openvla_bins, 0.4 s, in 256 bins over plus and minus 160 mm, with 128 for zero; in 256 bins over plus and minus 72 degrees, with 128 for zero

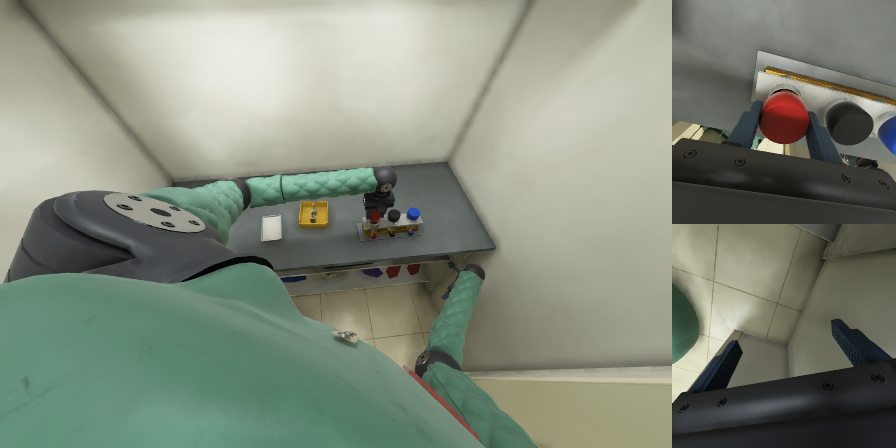R 572 326 1107, 1 56 83, 78 -52 35, 110. L 162 -36 932, 0 56 83, 99 -11 7, 51. Base. Head 34 55. Camera 1678, 0 -56 -83

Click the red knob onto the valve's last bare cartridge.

128 128 128 128 128 128 255 128 131 133 128 128 128 96 128 128 128 128 128
